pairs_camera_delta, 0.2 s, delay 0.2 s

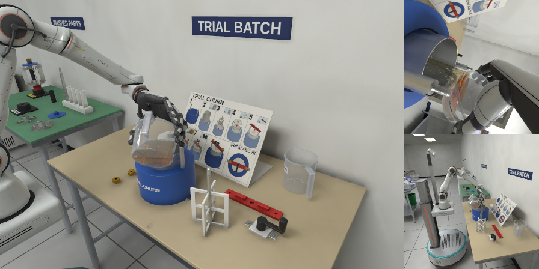R -148 19 867, -7 76 -65, 100 1 -10, 134, tips 24 -10 174, 31 150 175, 7 141 179, -18 142 173, -39 140 150. Base. Camera 641, -3 -90 -44

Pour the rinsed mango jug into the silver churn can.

position x=+1 y=-4 z=+2 rotation rx=-5.3 ry=-0.1 rz=+0.6 grip=-15 thumb thumb_x=-5 thumb_y=+15 thumb_z=+2 index index_x=-2 index_y=-20 index_z=+5 middle middle_x=-1 middle_y=-16 middle_z=+0 ring ring_x=+0 ring_y=+0 ring_z=+0 little little_x=+0 little_y=+2 little_z=-1 | base forward=+0 left=+0 turn_left=+0.0
